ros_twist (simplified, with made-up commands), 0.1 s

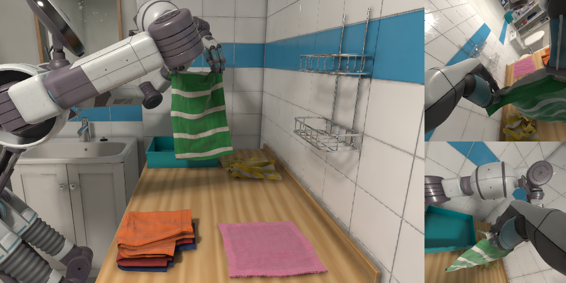R 559 219 500, 26 9 -96, 62 75 24, 1, tips 21 42 154, 33 62 155, 6 66 156. L 738 201 498, 21 -15 -97, -24 95 -20, 3, tips 21 -46 153, 29 -72 153, 6 -67 156. Base. Camera 414 -1132 543, 22 94 -26, 97 -22 1

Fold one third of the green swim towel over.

right_twist: {linear: {x: 0.000, y: 0.000, z: 0.000}, angular: {x: 0.00, y: 0.00, z: 0.00}}
right_gripper: {position: 0.000}
right_thumb: {thumb_x: 0.000, thumb_y: 0.000, thumb_z: 0.000}
right_index: {index_x: 0.000, index_y: 0.000, index_z: 0.000}
right_middle: {middle_x: 0.000, middle_y: 0.000, middle_z: 0.000}
left_twist: {linear: {x: 0.000, y: 0.000, z: 0.000}, angular: {x: 0.00, y: 0.00, z: 0.00}}
left_gripper: {position: 0.000}
left_thumb: {thumb_x: 0.000, thumb_y: 0.000, thumb_z: 0.000}
left_index: {index_x: 0.000, index_y: 0.000, index_z: 0.000}
left_middle: {middle_x: 0.000, middle_y: 0.000, middle_z: 0.000}
cmd_vel: {linear: {x: 0.000, y: 0.000}, angular: {z: 0.00}}
